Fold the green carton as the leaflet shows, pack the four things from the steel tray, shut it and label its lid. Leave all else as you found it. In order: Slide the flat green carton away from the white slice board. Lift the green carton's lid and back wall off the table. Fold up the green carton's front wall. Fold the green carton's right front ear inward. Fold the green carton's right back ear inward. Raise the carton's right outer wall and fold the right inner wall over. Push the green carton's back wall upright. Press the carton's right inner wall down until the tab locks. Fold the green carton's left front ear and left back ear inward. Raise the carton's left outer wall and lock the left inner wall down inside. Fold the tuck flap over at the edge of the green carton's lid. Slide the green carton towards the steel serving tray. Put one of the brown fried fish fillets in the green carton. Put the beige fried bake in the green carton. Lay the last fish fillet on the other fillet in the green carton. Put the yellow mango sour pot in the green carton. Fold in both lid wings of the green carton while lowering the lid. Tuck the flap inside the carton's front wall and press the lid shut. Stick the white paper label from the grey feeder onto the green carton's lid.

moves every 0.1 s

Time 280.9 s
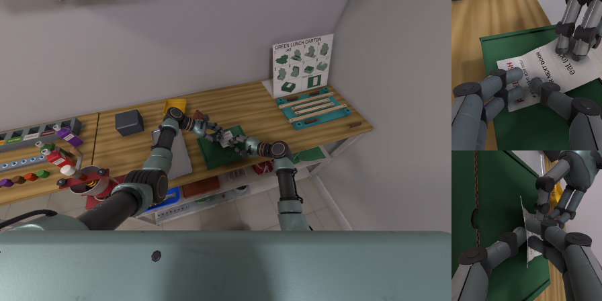C558 R508655355424545546483417553000t500492646i512506647m488508647e554629249 L495659370583555504505501400006t500512645i512488646m488490645e445612288 E500558

Rt500501500i500499500m500499500
R501499499t500499500i500501500m500501500 L499510497m500496502
R501500499t500498500i500503500m500502500 Lm500496503
R501500498t500497500i500504500m500504500 Lm500495503
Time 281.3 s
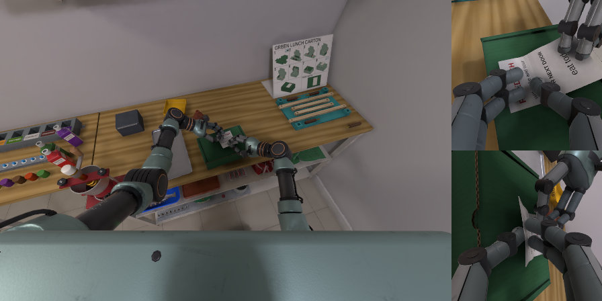C558 R508656356424545546483417553000t500491646i512506647m488509647e554629249 L495659371584555505505502400005t500512645i512488646m488492644e445612290 E500558

Rt500496499i500505500m500505500 Lm500494504
R501499498t500488499i500513500m500512500 Lm500493504
R502499495t500485499i500514500m500512500 Lm500492505
R504498491t500486498m500509500 Lm500491505
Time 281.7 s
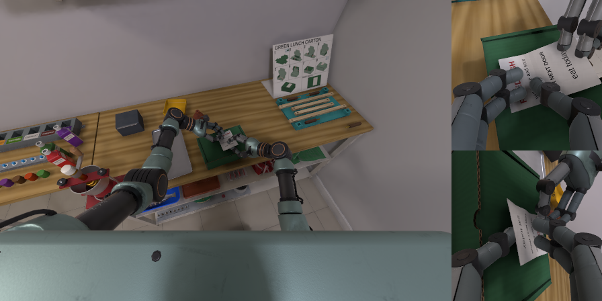C558 R509656355424545546483417553022t500479646i512517647m488518647e554629248 L495659370584555505505502400005t500512645i512488646m488493644e445612289 E500558

R505498488t500490498i500506500 Lm500489505
R505498488t500497499 Lm500486506
R504499491t500503501 Lm500485506
R503499494t500505501 Lm500485506
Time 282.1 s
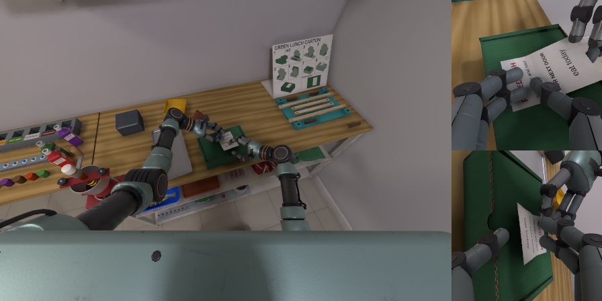C558 R510655351424545546483417553034t500472645i512523647m488522647e555630245 L495659371583555505505501400005t500512645i512488646m488493645e445612290 E500558

R502500496 Lm500484506
Rt500503500 Lm500483507
Lm500482507
Rt500501500 Lm500481507
Lm500480507
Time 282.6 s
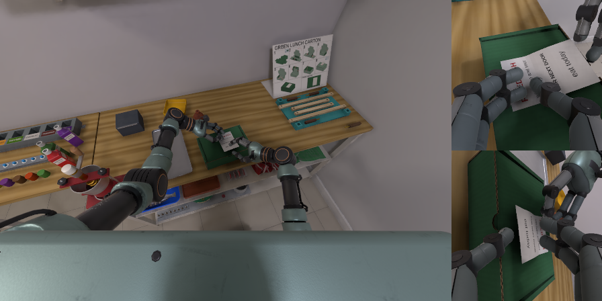C558 R511655350424545546483417553029t500476646i512523647m488522647e556630244 L495659370583555504505501400005t500512645i512488646m488493645e445612290 E500558

Lm500479507
R500500502 Lm500478507
R501500503 Lm500477507
Lm500476507
Lm500475507
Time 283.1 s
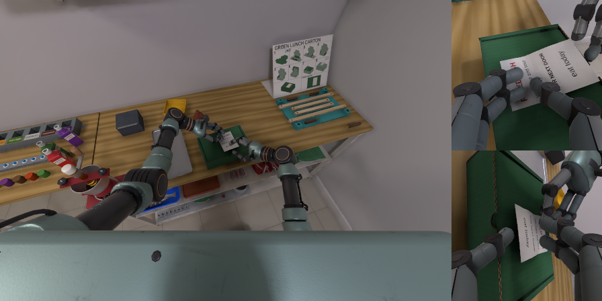C558 R511655350424545546483417553029t500476646i512523647m488522647e556630244 L495659370583555504505501400005t500512645i512488646m488492645e445612290 E500558

Lm500474507
Lm500474507
R500499500497501501500 Lm500473507
R501494498490503503500
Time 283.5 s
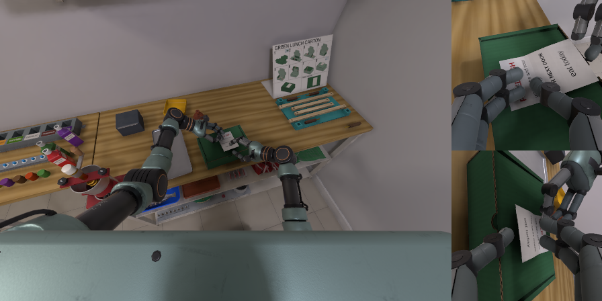C558 R511655350424546545484419556029t500476646i512523647m488522647e556630245 L495659370583555504505501400006t500512645i512488646m488491646e445612290 E500558

R502490496485505504500 Lm500472506
R503489497484505505500
R502491499483505505500 Lm500471506
R502494502483505505500 Lm500471507
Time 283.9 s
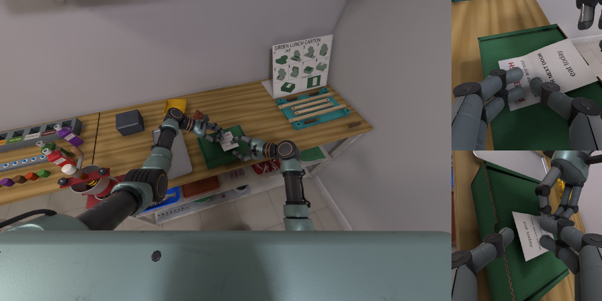C558 R512650349424551540494433574029t500476646i512523647m488522647e557630247 L495659370583555504504501400006t500512645i512488646m488490645e445612290 E500558

R501496505483505505500
R501498508483505505500 Lm500471507
R500499509483506505500
R500500510483506505500 Lm500470507
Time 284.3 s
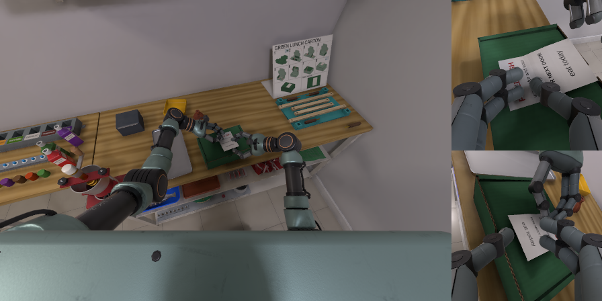C558 R512649351423554533505454588029t500476646i512523647m488522647e558629253 L495659370583555504504501400006t500512645i512488646m488490646e445612290 E500558

R500501511483505505500
R500501512483505505500 L499511500
R500501511483505505500 Lm500477504
R500501510483505505500 Lm500479504
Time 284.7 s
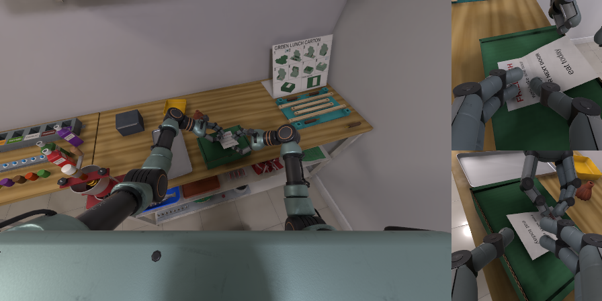C558 R512650355421556525514477596029t500476646i512523647m488522647e559628261 L495658370584555505504502400010t500512645i512488646m488483648e445612290 E500558

R500501511483505505500 Lm500480504
R500501512483506504500 Lm500481504
R496505518487504503500 Lm500482504
R489512532493502502500 Lm500483504
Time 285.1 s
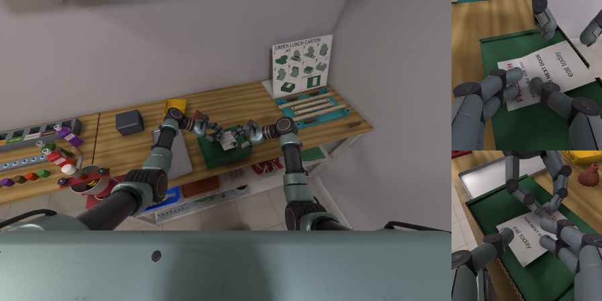C558 R511651361419556518521499598029t500476646i512523647m488522647e560625270 L495658371584555505505502400010t500512645i512488646m488483648e445612290 E500558

R486518536 Lm500485504
R489520526 Lm500486503
R496518509 Lm500486503
R503511491 Lm500487503
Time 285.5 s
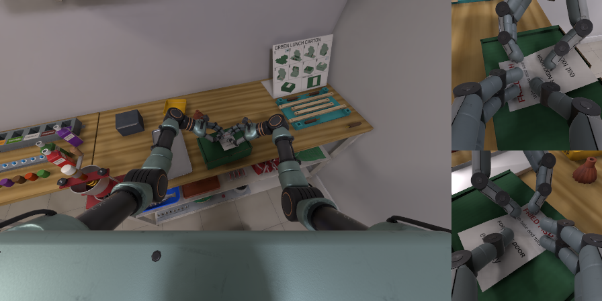C558 R507658368419556518521500598029t500476646i512523647m488523647e557619280 L495658370584554505504502400009t500512645i512488646m488485648e445612290 E500558

R508504479 Lm500487504
R509503474 Lm500488504
R509503473 Lm500489504
R509503473 Lm500490503
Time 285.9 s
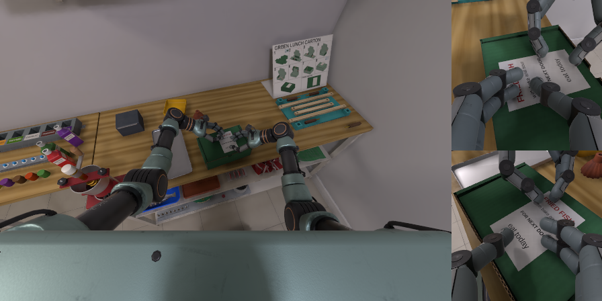C558 R511659359419556518522499598030t500476646i512523647m488524647e559624270 L495658371584554505505502400009t500512645i512488646m488484648e445612290 E500558

R508505477m500498499 Lm500491503
R505509484499500500500m500497499 Lm500491503
R503512491 L498509497m500492503
L499505495m500493503
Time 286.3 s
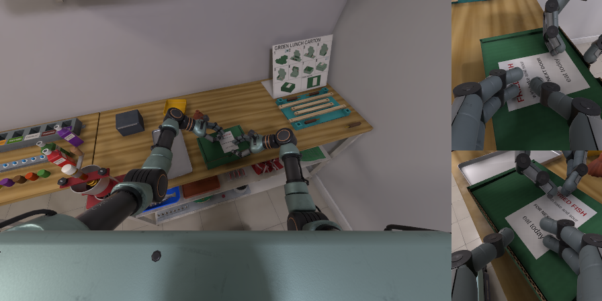C558 R512659354418554520522497598031t500476646i512523647m488526647e561627264 L495658370584555505505502400010t500512645i512488646m488483648e445612290 E500558

Rm500494499 L500503491m500495502
Rm500493500 L504502485m500497501
R502511495m500494500 L507503479m500501500
Rm500494500 L510503474m500506499
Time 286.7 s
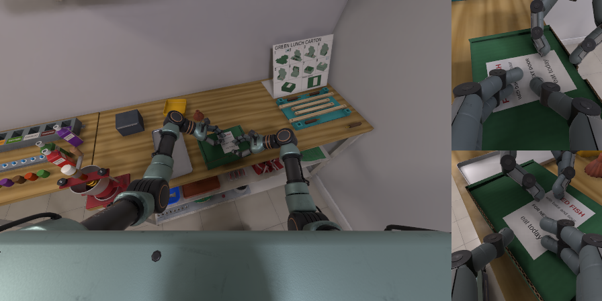C558 R513659354418554520522497598030t500476646i512523647m488524646e562627263 L497658364583556505505501400013t500512645i512488646m488477650e447617283 E500558

Rm500494500 L511503474m500509498
L510503475m500511497
Rm500493500 L507498476m500512497
L503487479499501500500m500510497
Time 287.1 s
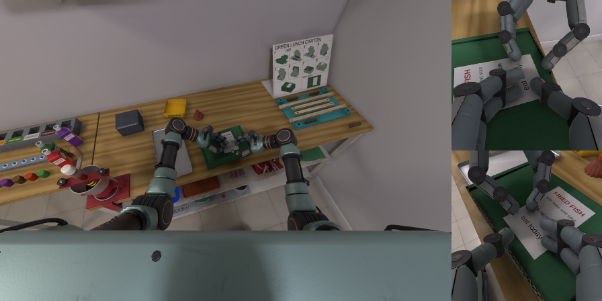C558 R513659354418554520522497598030t500476646i512523647m488524646e561627263 L500657354583556504505501400008t500512645i512488646m488487648e449622273 E500558

Rm500493500 L501482485m500504498
Rm500493500 L500489492m500500499
Rm500492500
Rm500492499
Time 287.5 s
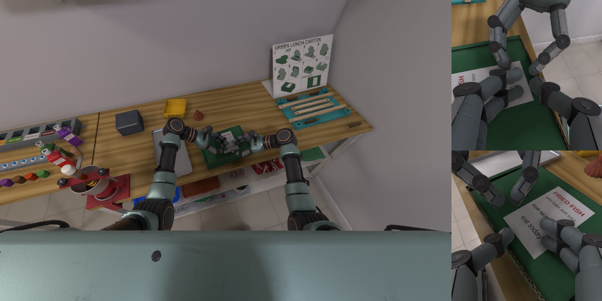C558 R513659354418554520522497598030t500476646i512523647m488524647e561627263 L500654351583556504504500400007t500512645i512488646m488489646e450624269 E500558

Rm500492499
Rm500492499 L500499500
R501510494t500497500i500503500m500495499 L500498500t500504500i500497500m500496500
R503499494t500489500i500511500m500505500 L499487499t500513500i500488500m500487500
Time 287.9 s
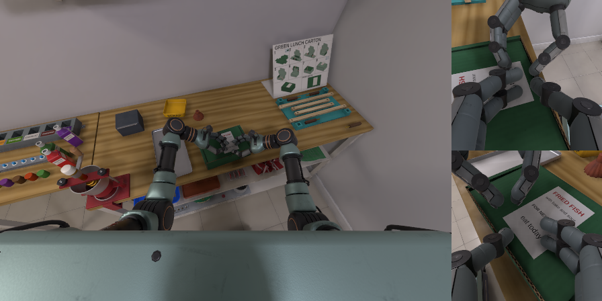C558 R513659354419555520522497598032t500475646i512524647m488524647e561627263 L500653351583556504504500400010t500514645i512487646m488487646e450624269 E500558

R505486495t500481500i500519500m500516500 L497475498t500521500i500480500m500480500
R511475498t500483500m500520499 L492470493t500526500i500475500m500475500
R516470500m500516499 L487471488t500521500i500479500m500478500
R521473501i500505499m500508499 L483474485m500486500
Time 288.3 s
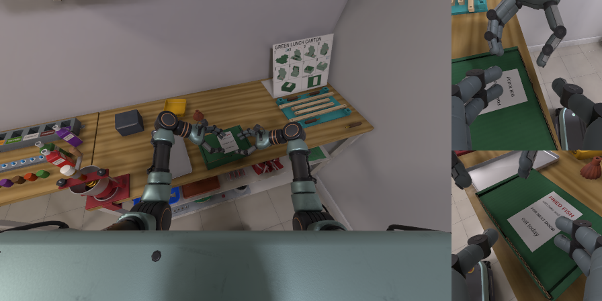C559 R518649353419556518522500598067t500457646i512541647m488541646e565627262 L496641347583556504504500400062t500540645i512462647m488462647e448624267 E500558

R523475502 L481476485i500493500
R524476503 L480476485
R523476502 L481477486
R523476502 L481477485
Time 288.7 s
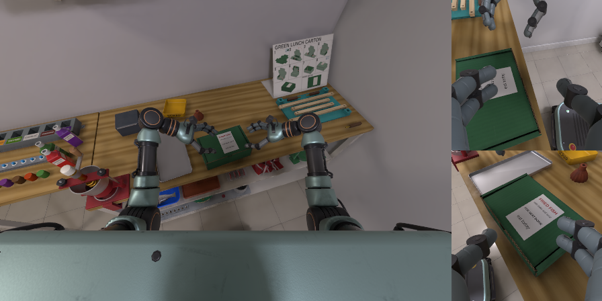C559 R528639354419556518522500598069t500457646i512543646m488543646e575625265 L487631342583556504505500400069t500544645i512458647m488458647e440626265 E500558

R522477502 L481478485
R514485501 L487485490
R506493500
L500499499
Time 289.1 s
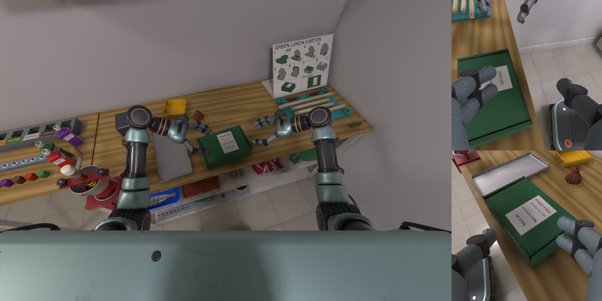C558 R534634355419556518522500598069t500457646i512543646m488543646e581622268 L483626338583556504504500400069t500544645i512458647m488458647e434626263 E500558

hold
hold
hold
R499499498
R499499497
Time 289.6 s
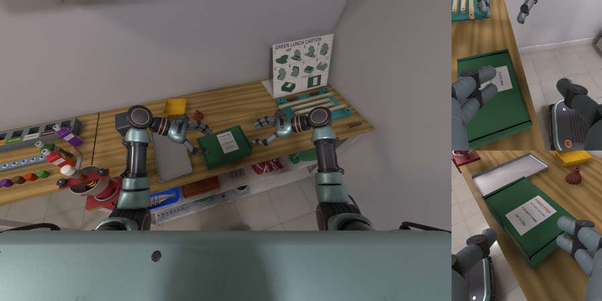C558 R533634355419556518522500598069t500457646i512543646m488543646e581622267 L483626338583556504504500400069t500544645i512458647m488458647e434626263 E500558

R499499497
hold
hold
hold
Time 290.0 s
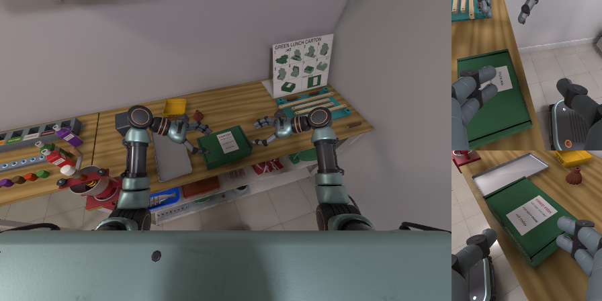C558 R533634354419556518522500598069t500457646i512543646m488543646e581623267 L483626338583556504504500400069t500544645i512458647m488458647e434625263 E500558

hold
hold
hold
hold
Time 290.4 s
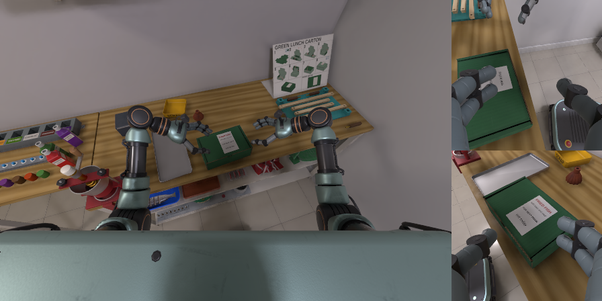C558 R533634355419556518522500598069t500457646i512543646m488543646e581623267 L483626338583556504504500400069t500544645i512458647m488458647e434625263 E500558

done
